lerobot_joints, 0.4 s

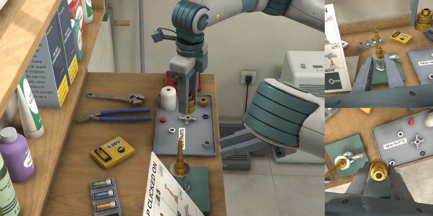R joints 105 18 -91 77 -77 96 -104, 679 -73 1043, 0 0 -100, -29 -96 0, 42. L joints 113 6 -118 137 46 -108 142, 566 44 1010, 90 14 -42, 16 -99 0, 26. Torso joints 640. Base. Camera 554 852 1775, 16 -76 -62, -98 -20 -1
{"right_j1.pos": 104.6, "right_j2.pos": 18.1, "right_j3.pos": -91.2, "right_j4.pos": 76.5, "right_j5.pos": -77.4, "right_j6.pos": 96.4, "right_j7.pos": -103.9, "right_grip.pos": 33, "left_j1.pos": 112.6, "left_j2.pos": 5.6, "left_j3.pos": -117.5, "left_j4.pos": 137.4, "left_j5.pos": 46.0, "left_j6.pos": -108.5, "left_j7.pos": 142.3, "left_grip.pos": 21, "t1.pos": 640.2, "forward.pos": 0.0, "left.pos": 0.0, "turn_left.pos": 0.0}

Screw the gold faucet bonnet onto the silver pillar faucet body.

{"right_j1.pos": 106.1, "right_j2.pos": 4.3, "right_j3.pos": -88.7, "right_j4.pos": 63.9, "right_j5.pos": -76.8, "right_j6.pos": 99.5, "right_j7.pos": -118.2, "right_grip.pos": 25, "left_j1.pos": 112.6, "left_j2.pos": 5.6, "left_j3.pos": -117.5, "left_j4.pos": 137.4, "left_j5.pos": 46.0, "left_j6.pos": -108.4, "left_j7.pos": 142.3, "left_grip.pos": 21, "t1.pos": 640.2, "forward.pos": 0.0, "left.pos": 0.2, "turn_left.pos": 0.0}
